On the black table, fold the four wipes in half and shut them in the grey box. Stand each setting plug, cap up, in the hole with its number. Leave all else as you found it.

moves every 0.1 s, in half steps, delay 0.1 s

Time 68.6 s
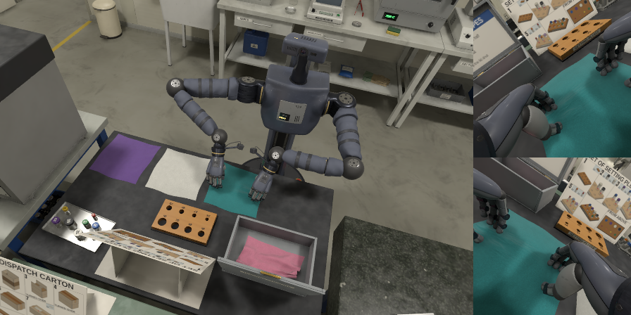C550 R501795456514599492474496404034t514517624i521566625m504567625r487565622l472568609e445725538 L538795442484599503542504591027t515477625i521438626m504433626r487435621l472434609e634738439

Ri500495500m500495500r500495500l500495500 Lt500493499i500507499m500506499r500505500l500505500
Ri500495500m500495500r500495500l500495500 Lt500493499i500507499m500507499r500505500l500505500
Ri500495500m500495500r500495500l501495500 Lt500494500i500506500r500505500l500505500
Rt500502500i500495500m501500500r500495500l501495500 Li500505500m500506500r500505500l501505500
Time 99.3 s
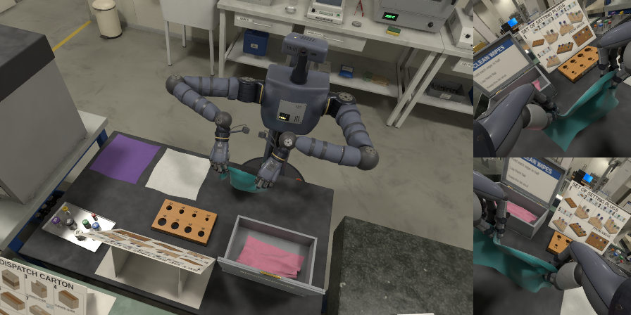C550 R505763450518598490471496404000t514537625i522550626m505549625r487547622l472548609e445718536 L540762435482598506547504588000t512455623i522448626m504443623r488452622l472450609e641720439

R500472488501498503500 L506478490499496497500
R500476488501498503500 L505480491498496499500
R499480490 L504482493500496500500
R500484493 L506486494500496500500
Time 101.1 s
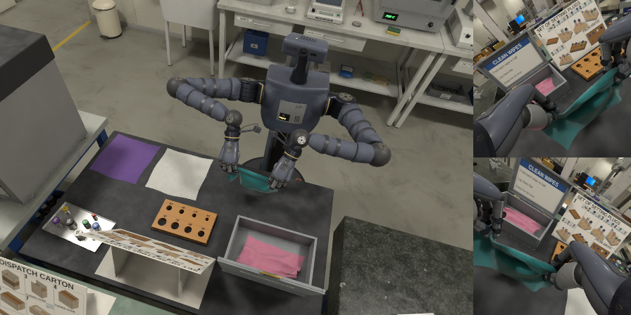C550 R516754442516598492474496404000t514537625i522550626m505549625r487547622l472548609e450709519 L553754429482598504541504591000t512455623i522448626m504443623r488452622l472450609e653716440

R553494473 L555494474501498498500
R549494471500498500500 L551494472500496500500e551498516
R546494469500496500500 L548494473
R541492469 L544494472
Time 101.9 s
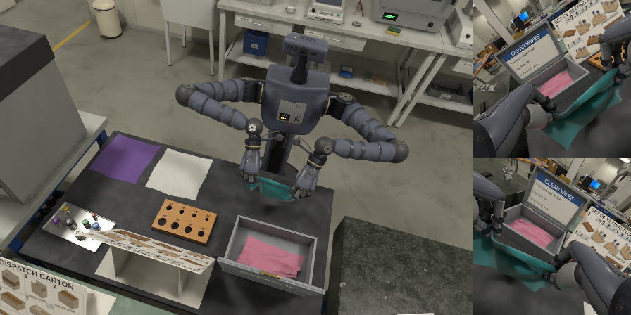C550 R536751429516598492477496403000t514537625i522550626m505549625r487547622l472548609e463701497 L574751417482598503538504592000t512455623i522448626m504443623r488452622l472450609e672717447

R522494466 L524494467500498500500
R520494465498498499500 L521494468
R515494467 L516494468
R510492467 L512492468500498500500
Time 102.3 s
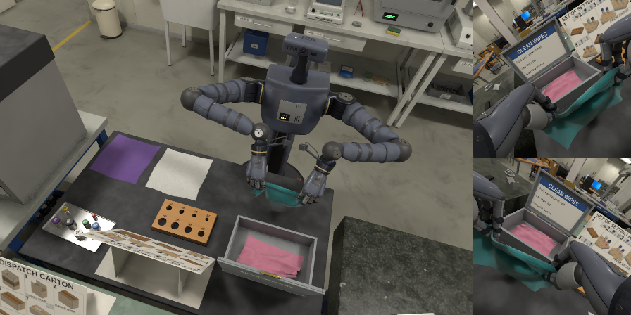C550 R542750421516598493479496402000t514537625i522550626m505549625r487547622l472548609e469700490 L580750410482598503537504593000t512455623i522448626m504443623r488452622l472450609e676718448

R506492466 L506494469
R500494468 L502494469
R496494467 L498494468
R493494464 L494494466
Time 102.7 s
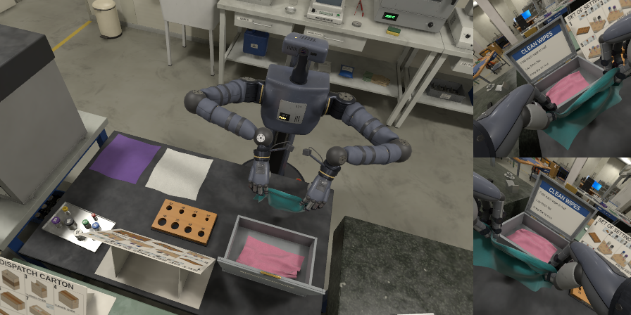C550 R543749414516598492479496402000t514537625i522550626m505549625r487547622l472548609e473700486 L581749403482598503537504593000t512455623i522448626m504443623r488452622l472450609e675718448

R492494463 L493494464498498499500e485494494
R491494460 L491494460497498501500e483494493
R489492459497500501500 L489494459e476494490
R488494458e510502492 L488494458497500501500
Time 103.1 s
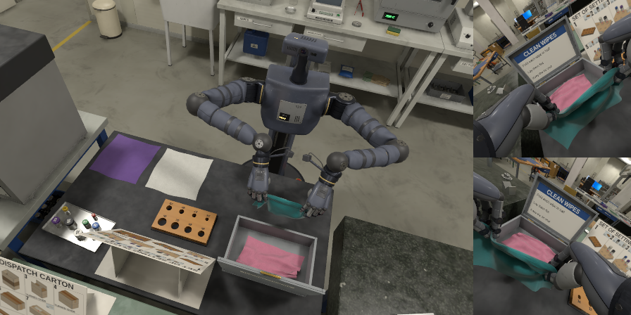C550 R542748406516598492479496402000t514537625i522550626m505549625r487547622l472548609e475701484 L580747394482598502536504593000t512455623i522448626m504443623r488452622l472450609e671717446

R485496461497500501500e510500492 L486494460
R486494464496500500500e510498492 L487496462497500501500
R488496470 L488498470497500501500
R489496475 L491496476
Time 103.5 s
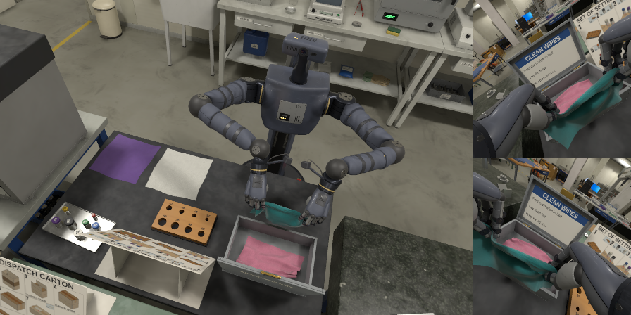C550 R539746397516598490479494402000t514537625i522550626m505549625r487547622l472548609e478701482 L577746385482598501536506593000t512455623i522448626m504443623r488452622l472450609e666716444

R491498483 L494498483
hold
hold
hold
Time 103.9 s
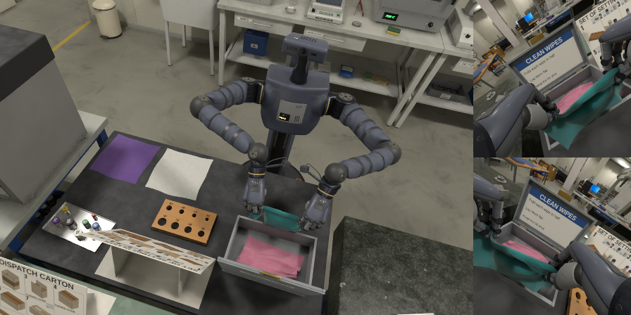C550 R537746393516598490479493402000t514537625i522550626m505549625r487547622l472548609e478701481 L575746381481598501536506593000t512455623i522448626m504443623r488452622l472450609e663716443

L502498501
hold
hold
L500498500
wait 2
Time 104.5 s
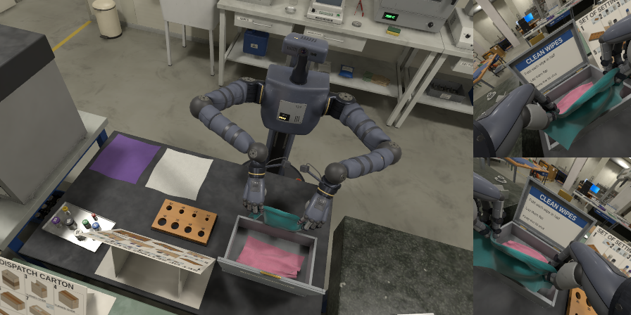C550 R537746393516598490479493402000t514537625i522550626m505549625r487547622l472548609e478701481 L575746382481598500536506593000t512455623i522448626m504443623r488452622l472450609e663716443

hold
R500506500 L502506501
R500512500 L502514501
R500520500 L500520500
R500522500 L500524500
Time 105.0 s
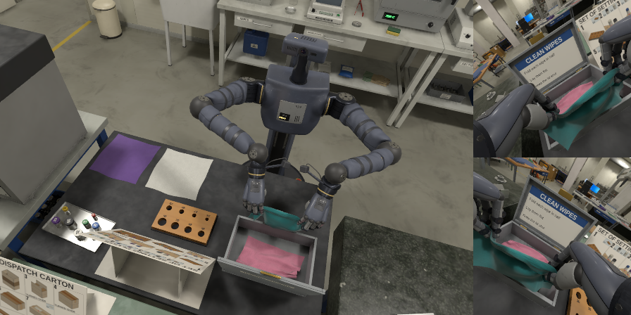C550 R538747393516598490479493402000t514537625i522550626m505549625r487547622l472548609e478702480 L576747382481598500536506593000t512455623i522448626m504443623r488452622l472450609e663717443

R497526501 L500528500497498501500
R499528502 L500528500
R500530500497500501500 L502530501
R500530500 L503532499
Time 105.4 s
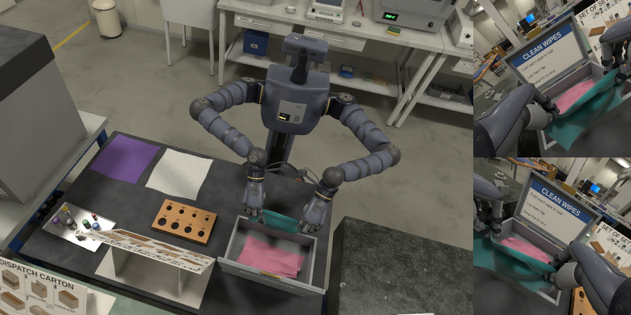C550 R537753393516598490479493402000t514537625i522550626m505549625r487547622l472548609e478705480 L575753382481598499535508593000t512455623i522448626m504443623r488452622l472450609e664720443

R498530499 L501530498
R498530499 L501528498
R498528499 L500528500
R498526499 L500526500497500501500
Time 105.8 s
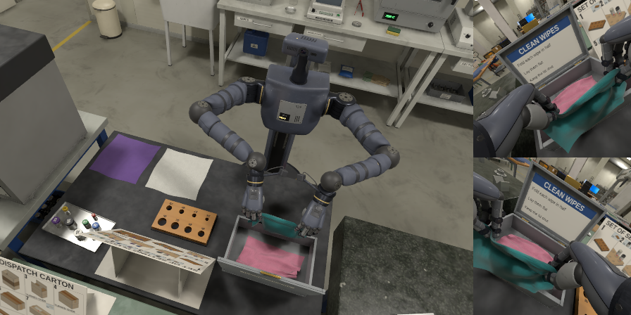C550 R537760393515598489479492403000t514538625i522550626m505549625r487547622l472548609e477708479 L575760381481598499535508593000t512455623i522448626m504443623r488452622l472450609e664723443

R499524495497502501500 L499524495
R498522492 L497524489
R494520483 L495520481
R492518474498500499500 L494518475497500501500
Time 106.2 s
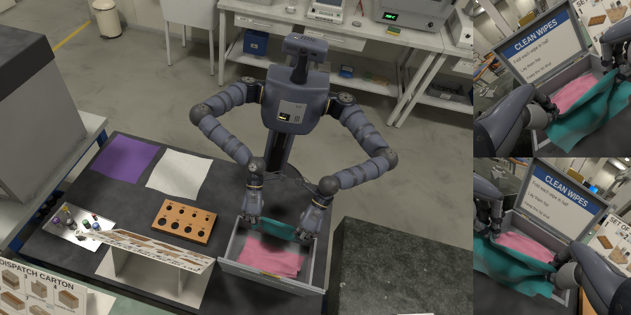C550 R537765391515598487478491403000t514538625i522550626m505549625r487547622l472548609e478711478 L575765380481598498535509593000t512455623i522448626m504443623r488452622l472450609e664726443

R491516472 L491518472
R491518472497500501500 L492518470
R490520473 L493518473e481506496
R491520476497500501500 L493520477497498501500e484504495
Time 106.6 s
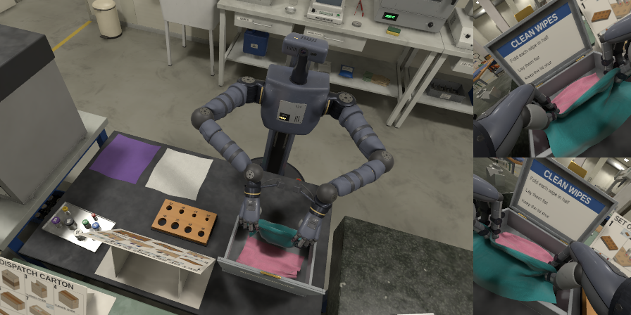C550 R535769385515598486478490403000t514538625i522550626m505549625r487547622l472548609e480714476 L573769374480598497535510593000t512455623i522448626m504443623r488452622l472450609e660729442

R493518477e511512490 L493520477e484508495
R493520477 L493520477497500501500e483510497
R493518477497500501500 L494518475496500502500
R493524480497500501500 L496526479
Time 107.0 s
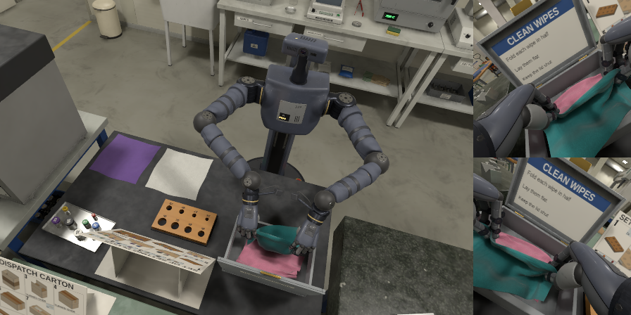C550 R533774380515598485478489403000t514538625i522550626m505549625r487547622l472548609e482716474 L571773368480598495535512593000t512455623i522448626m504443623r488452622l472450609e656730441

R494520478496502500500 L494520478497500501500
R493522477 L494522478
R493522477497500501500 L494522478497498501500
R493522480 L494522478
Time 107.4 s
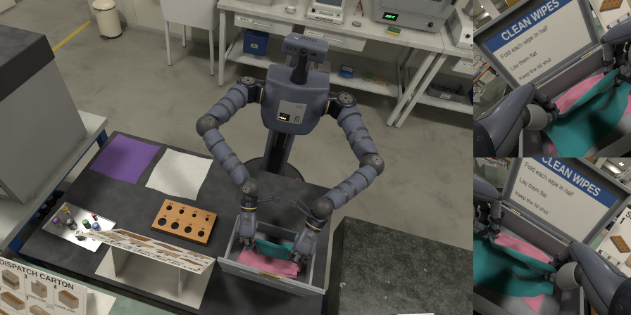C550 R532779375514598483477487404000t514538625i522550626m505549625r487547622l472548609e485720472 L570779364479598494535513593000t512455623i522448626m504443623r488452622l472450609e652733440

R493520480 L493520477497500501500
R493520480 L493520480
R493520480497500501500 L495520481
R492518482 L497518482
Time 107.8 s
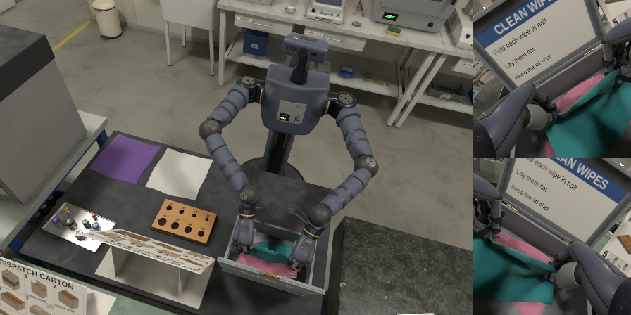C550 R531784370514598483478486404000t514538625i522550626m505549625r487547622l472548609e488724470 L569783359479597493534514593000t512455623i522448626m504443623r488452622l472450609e647736440

R495516485 L496516484
R496512486 L496514486497498501500
R495510488 L495512488
R498508492 L498508492
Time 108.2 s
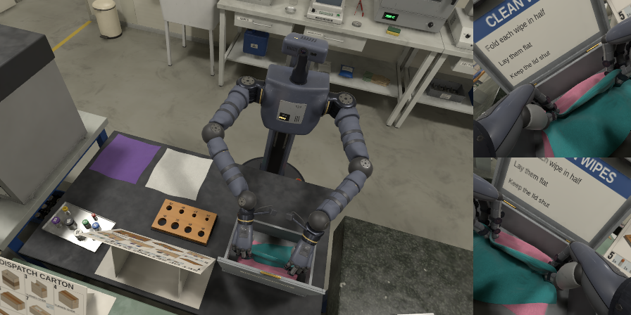C550 R529787366514597482478485404000t514538625i522550626m505549625r487547622l472548609e491726468 L568787355478597492534515593000t512455623i522448626m504443623r488452622l472450609e642738440

R498506496 L500504496
hold
hold
R500500500
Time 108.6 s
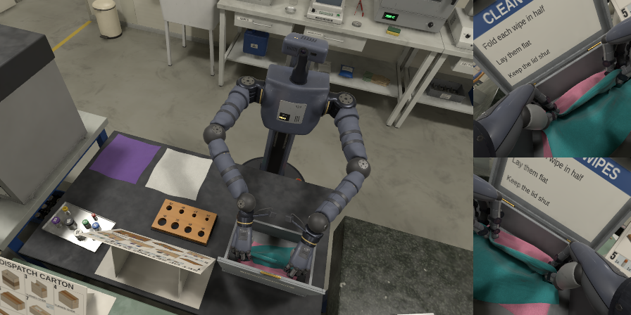C550 R529789365514597482478485404000t514538625i522550626m505549625r487547622l472548609e492728468 L567788354478597491534516593000t512455623i522448626m504443623r488452622l472450609e641739440

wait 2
Rt507542476i496476487m500489493r500501500l500502500 Lt509464478i496526487m500507497r500499500l500498500
Rt503522490i498492495m499501497r500509500l499508501 Lt506484491i498510495m500500499r499491500l499495500
Rt501498498i499511500m499513500r499516500l499520501 Lt504509500i499490500m500492502r500486500l499484501
Rt501488500i499516500m499516500r500517500l500521500 Lt504518501i499486500m500490502r500483501l500482500
Rt501484501i499515499m500516501l501512499 Lt504521502i499483499m500491502r500488500l501487499
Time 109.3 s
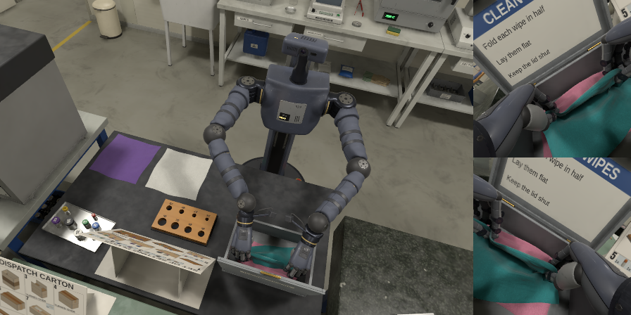C550 R529789365513597482478485404000t514540623i521555626m504554624r487555622l471557610e492728468 L567788354478597491534516593000t511456622i522446626m504441623r487444622l471444610e641739440

Rm500509500r501506500 Lt501514501i499491499l501494499
Rt500496501i500503500m500503501l501500499 Lt500504500i500498499m500499500r500498499
Ri500499500m500499500 Li500501500
Rt500501500
